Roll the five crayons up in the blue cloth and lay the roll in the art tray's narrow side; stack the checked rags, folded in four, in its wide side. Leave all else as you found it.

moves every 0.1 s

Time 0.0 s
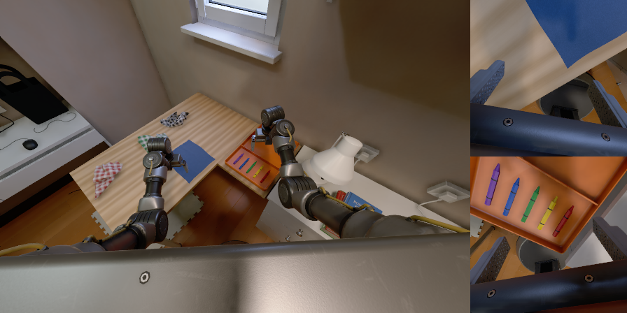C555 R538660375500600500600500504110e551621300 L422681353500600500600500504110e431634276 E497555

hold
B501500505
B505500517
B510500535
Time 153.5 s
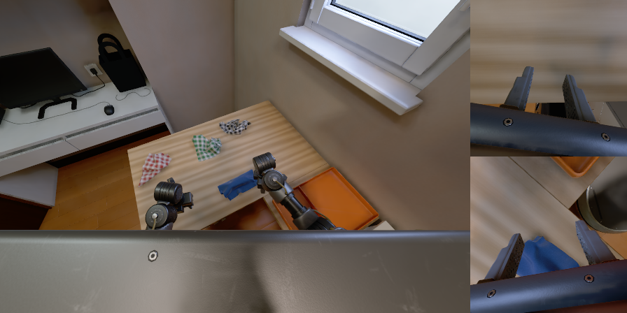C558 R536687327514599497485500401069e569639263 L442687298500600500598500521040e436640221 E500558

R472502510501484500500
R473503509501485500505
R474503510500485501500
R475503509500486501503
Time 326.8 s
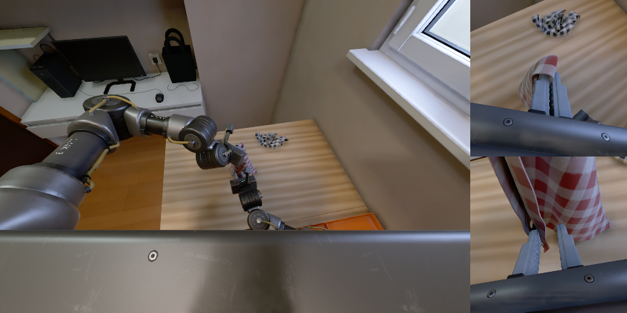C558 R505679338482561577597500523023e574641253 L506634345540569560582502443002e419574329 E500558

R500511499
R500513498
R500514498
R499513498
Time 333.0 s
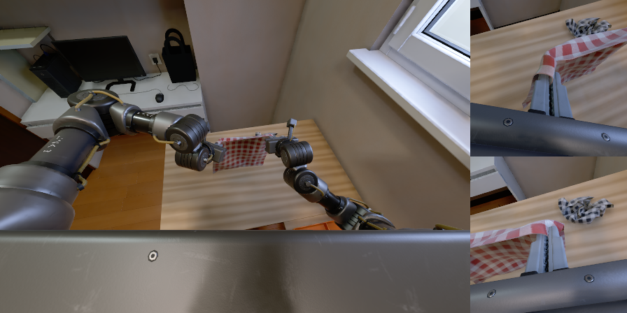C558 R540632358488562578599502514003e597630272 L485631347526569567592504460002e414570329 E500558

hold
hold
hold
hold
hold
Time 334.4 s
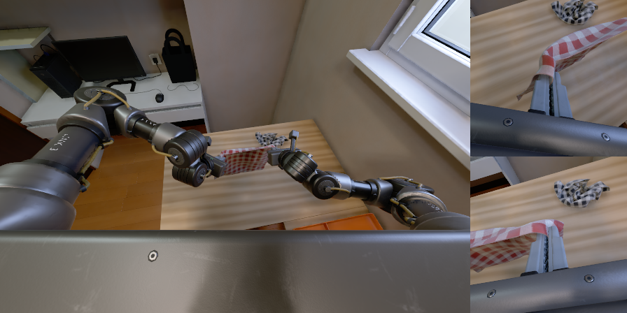C558 R541637347488566574599501515002e620609285 L488637335534571562587501451002e417569330 E500558

R504520466494500499500e518480505 L506519469497508498500e467541480
R501518475495500499500e507496496 L504518477497507498500e443560461
R498519485495499499500e499509490 L499516489498505499500e446556457
R496521497496499499500e487529476 L497517500498501501500e469534470
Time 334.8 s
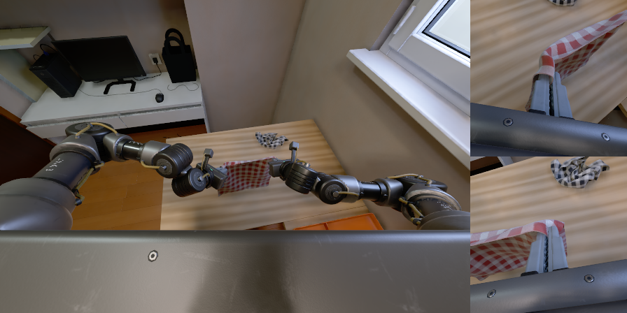C558 R543645336489572568599500516002e626605286 L490645326541573555582497443002e402587319 E500558

R497522506496499499500e470555454 L499518507497499502500e489516486
R500519512e449570436 L501518510496498503500
R502518514498501500500e430569428 L500518511496498503500
R501517516499501499500e417554431 L497517512497498503500
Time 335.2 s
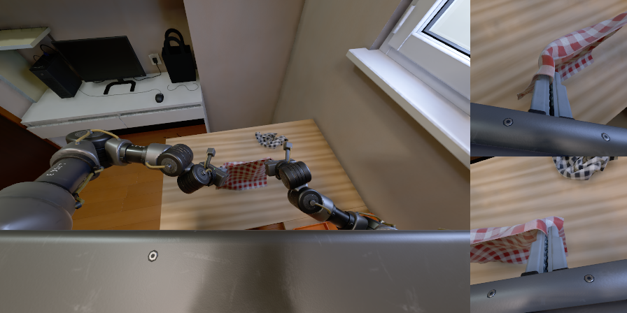C558 R540651339488575565599501517002e604631262 L489652330537577553584497446002e399591316 E500558

R501520517498501499500e411538441 L495519514496498503500
R501523518497501499500e418523460 L495520516495497504500
R501525521496501500500 L496521520495496505500
R500524523496500500500 L497521522495496506500
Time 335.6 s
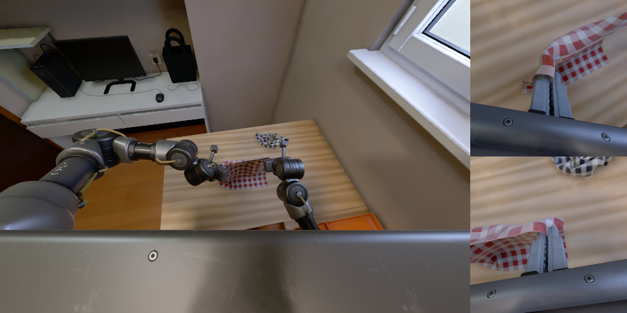C558 R541661348489579561599501516002e572642244 L488661337529582549586499450002e403592317 E500558

R498524524496500500500 L497523523494496506500
R495522523496500500500 L495523523494496505500
R494522524496500500500 L494523524494496504500
R494524526495500500500 L493524526494496504500
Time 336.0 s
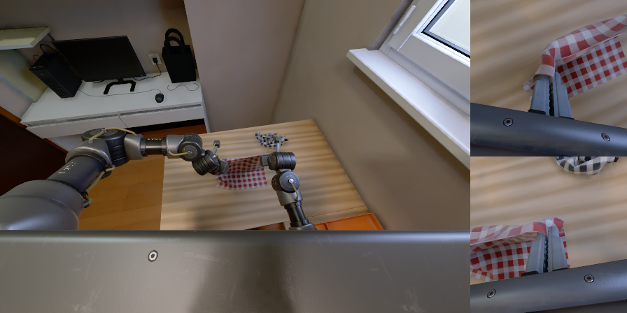C558 R539669356489582557599502516002e559641251 L486669346522587544589501454002e408592318 E500558

R494525528495500499500 L494525527494496503500
R495524527495500499500 L495524527494497503500e516500505
R497519521495500499500 L497520522494497503500
R498513514496500499500 L497513515495497502500
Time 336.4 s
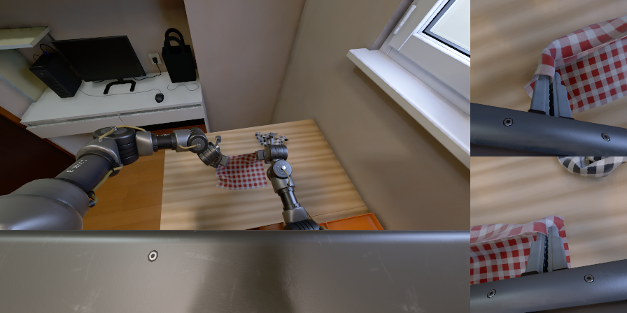C558 R537679366490586551599502516002e555639262 L484679356516592537591501458002e414593320 E500558

R499506507 L498506506
hold
hold
L500500499500500501500
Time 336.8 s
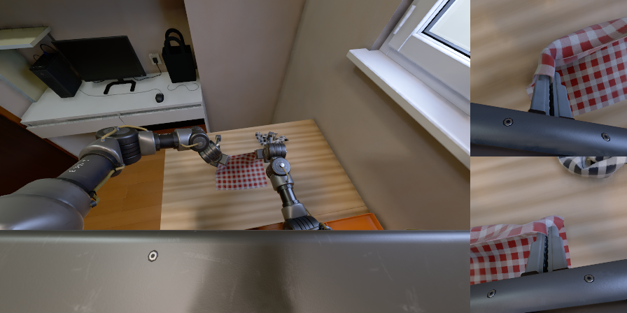C558 R537681369491587549599501516002e555638265 L484680358515593535591500459002e416593320 E500558

hold
hold
hold
hold
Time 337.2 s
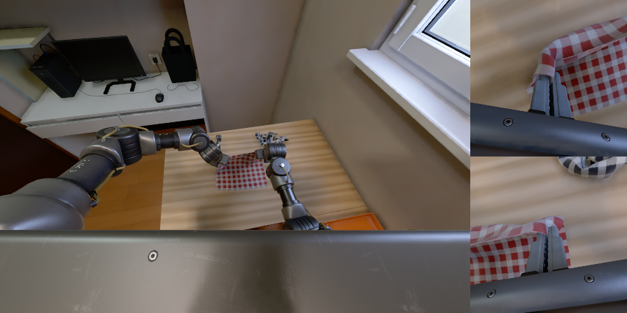C558 R537681368491587549599501516002e555638265 L484681358514593535591501459002e416593320 E500558

hold
L499499499
hold
L499500500
hold
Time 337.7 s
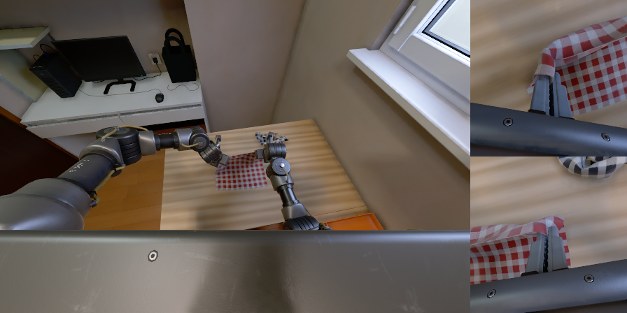C558 R537681368491587549599501516002e555638265 L483680358514593535591501459002e416593320 E500558

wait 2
L500500500
R500500497499502501500 L500501503
R501501493498503501500 L500502507500501501500
R501502489497504501500 L500503509499502501500
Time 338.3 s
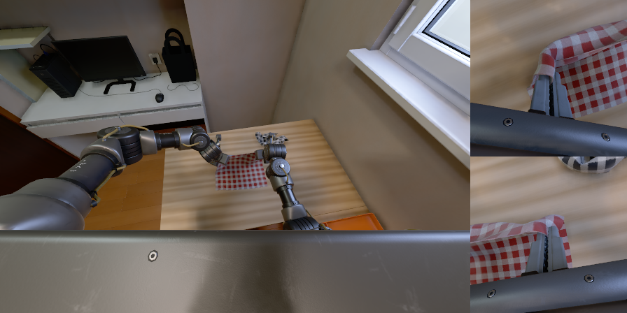C558 R537681366491587548599503513002e555638264 L483681360514593534591502458002e416593321 E500558

R502503487497505501500 L500505507499503501500
R502505485496504500500 L500508500498502502500
R502510483494501499500 L499511492496501502500
R503515480493500499500 L500514484495500502500
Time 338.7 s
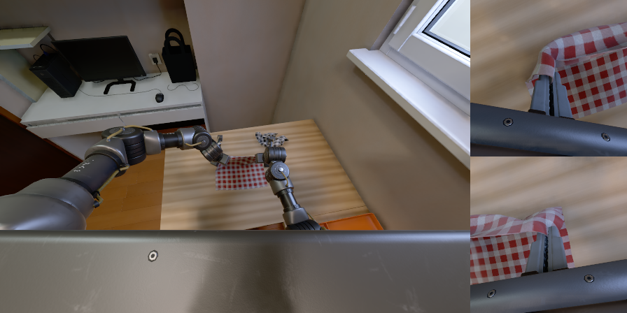C558 R538684360493590542600503509002e556639262 L483685359513594530590502456002e419594321 E500558

R502519478492500499500 L501515479494500502500
R502521478492500499500 L502517476494500502500
R502521479493500498500 L501518476494500502500e508508496
R502521479492500498500 L501519477494500503500
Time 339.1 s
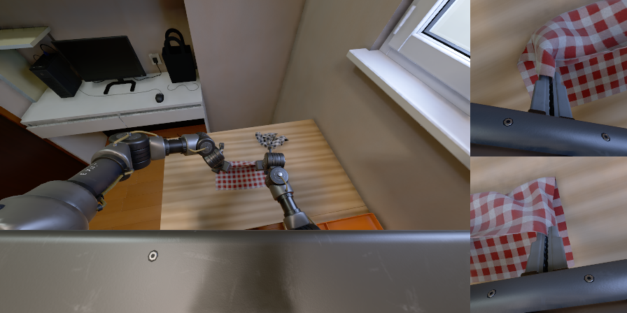C558 R538693351495594533600502509002e557640258 L484692350511597522590501455002e422598319 E500558

R502520479492500499500 L501520477494500503500
R502520479492500499500 L502521477493501503500
R502519480492500499500 L500520479493501503500
R502515484493500499500 L500516483494501503500
